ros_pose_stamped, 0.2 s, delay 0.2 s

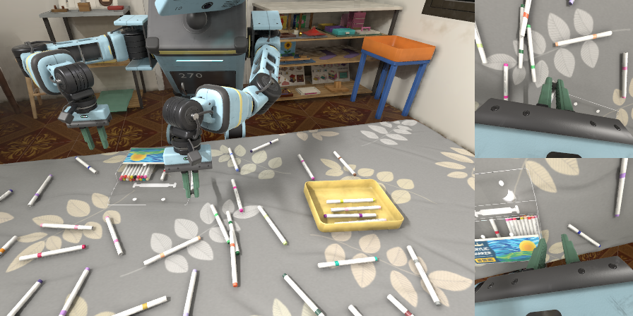R 546 -298 556, -1 0 -100, 12 -99 0, 30. L 738 12 526, 17 2 -99, 12 -99 0, 10. Base. Camera 1262 119 993, -82 1 -57, 2 100 0
right_pose: {position: {x: 0.5458, y: -0.2975, z: 0.5562}, orientation: {x: -0.998, y: -0.059, z: 0.003, w: 0.001}}
right_gripper: {position: 0.0300}
left_pose: {position: {x: 0.7376, y: 0.0118, z: 0.5257}, orientation: {x: -0.995, y: -0.058, z: -0.086, w: 0.007}}
left_gripper: {position: 0.0097}
base: {forward: 0.0000, left: 0.0000, turn_left: 0.000}

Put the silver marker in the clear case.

right_pose: {position: {x: 0.5456, y: -0.2973, z: 0.5563}, orientation: {x: -0.998, y: -0.060, z: 0.003, w: 0.002}}
left_pose: {position: {x: 0.7375, y: 0.0119, z: 0.5261}, orientation: {x: -0.995, y: -0.058, z: -0.087, w: 0.006}}
left_gripper: {position: 0.0000}
base: {forward: -0.0090, left: 0.0003, turn_left: -0.151}
